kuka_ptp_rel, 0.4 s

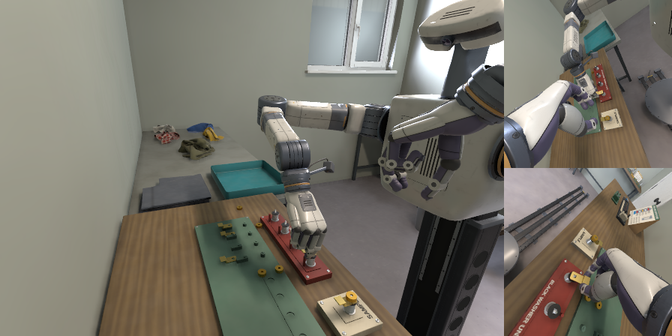R joints 95 31 -102 110 94 -47 -16, 452 11 70, 9 -9 -99, -2 100 -9, 5, tips 15 32 124, 15 61 126, 6 44 68, -10 41 60, -21 40 55. L joints 71 52 -28 122 111 -99 -4, 380 180 293, 0 0 -100, -23 97 0, 25, tips 15 -27 124, 24 -67 125, 6 -67 125, -10 -40 66, -21 -39 59. Torso joints 658. Base. Camera 740 439 457, -32 -88 -35, -94 34 0

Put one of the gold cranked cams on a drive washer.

R: PTP_REL {A1 2.82, A2 -2.48, A3 -2.89, A4 2.36, A5 -8.92, A6 -1.39, A7 15.70}
R: GRIP(0.0)
L: PTP_REL {A1 0.15, A2 -0.21, A3 -0.18, A4 -0.08, A5 -0.13, A6 -0.04, A7 0.12}
L: GRIP(25.2)
